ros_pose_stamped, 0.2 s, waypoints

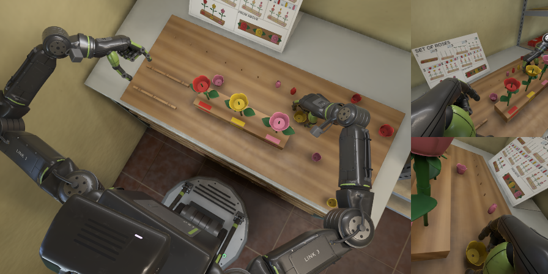R 577 -177 38, -18 11 -98, 50 86 0, 36, tips 15 12 124, 15 82 125, 6 43 74, -10 40 66, -21 39 60. L 417 317 270, -11 -53 -84, -95 30 -7, 45, tips 15 -6 124, 15 -87 126, 7 -44 74, -10 -40 66, -21 -40 59. Base. Camera 231 -142 1017, 12 22 -97, 49 -86 -14
right_pose: {position: {x: 0.5769, y: -0.1770, z: 0.0380}, orientation: {x: -0.259, y: -0.960, z: -0.028, w: 0.100}}
right_gripper: {position: 0.0358}
right_thumb: {thumb_x: 0.0151, thumb_y: 0.0117, thumb_z: 0.1240}
right_index: {index_x: 0.0153, index_y: 0.0815, index_z: 0.1251}
right_middle: {middle_x: 0.0062, middle_y: 0.0434, middle_z: 0.0745}
right_ring: {ring_x: -0.0099, ring_y: 0.0399, ring_z: 0.0665}
right_little: {little_x: -0.0215, little_y: 0.0391, little_z: 0.0600}
left_pose: {position: {x: 0.4169, y: 0.3169, z: 0.2695}, orientation: {x: 0.562, y: -0.779, z: 0.190, w: 0.205}}
left_gripper: {position: 0.0446}
left_thumb: {thumb_x: 0.0148, thumb_y: -0.0059, thumb_z: 0.1243}
left_index: {index_x: 0.0150, index_y: -0.0872, index_z: 0.1256}
left_middle: {middle_x: 0.0065, middle_y: -0.0438, middle_z: 0.0740}
left_ring: {ring_x: -0.0096, ring_y: -0.0399, ring_z: 0.0657}
left_little: {little_x: -0.0213, little_y: -0.0395, little_z: 0.0594}
base: {forward: 0.0000, left: 0.0000, turn_left: 0.000}

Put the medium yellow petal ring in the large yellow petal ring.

right_pose: {position: {x: 0.5770, y: -0.1772, z: 0.0382}, orientation: {x: -0.260, y: -0.960, z: -0.028, w: 0.100}}
right_gripper: {position: 0.0274}
right_thumb: {thumb_x: 0.0151, thumb_y: 0.0176, thumb_z: 0.1240}
right_index: {index_x: 0.0153, index_y: 0.0766, index_z: 0.1250}
right_middle: {middle_x: 0.0062, middle_y: 0.0435, middle_z: 0.0746}
right_ring: {ring_x: -0.0102, ring_y: 0.0400, ring_z: 0.0667}
right_little: {little_x: -0.0212, little_y: 0.0391, little_z: 0.0601}
left_pose: {position: {x: 0.4169, y: 0.3169, z: 0.2695}, orientation: {x: 0.562, y: -0.779, z: 0.190, w: 0.204}}
left_gripper: {position: 0.0447}
left_thumb: {thumb_x: 0.0148, thumb_y: -0.0060, thumb_z: 0.1243}
left_middle: {middle_x: 0.0065, middle_y: -0.0439, middle_z: 0.0733}
left_ring: {ring_x: -0.0096, ring_y: -0.0399, ring_z: 0.0656}
left_little: {little_x: -0.0211, little_y: -0.0395, little_z: 0.0595}
base: {forward: -0.0001, left: 0.0002, turn_left: 0.000}
